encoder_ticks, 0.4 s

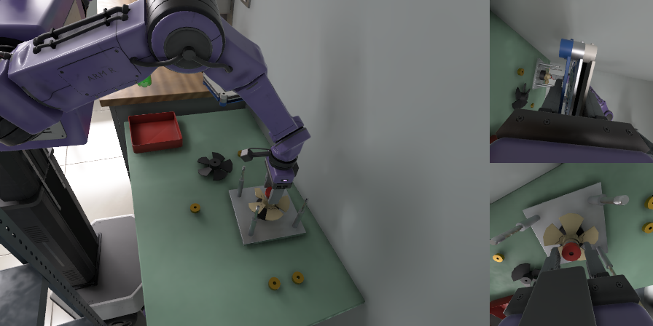R joints 122 9 9 85 -8 -45 32, 557 -243 108, 0 0 -100, -12 -99 0, 47. L joints 115 47 11 98 -133 78 -93, 529 210 203, 44 -90 -1, 1 0 100, 36. Torso joints 815. Base. Camera 288 -655 696, 27 64 -71, 96 -27 13
3440,2148,2150,3020,1956,1534,2407,47,3355,2577,2173,3163,537,2932,995,36,815,0,0,2048

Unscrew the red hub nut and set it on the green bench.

3449,2039,2045,3022,2184,1556,2921,47,3353,2579,2175,3162,536,2935,993,0,815,0,0,2048
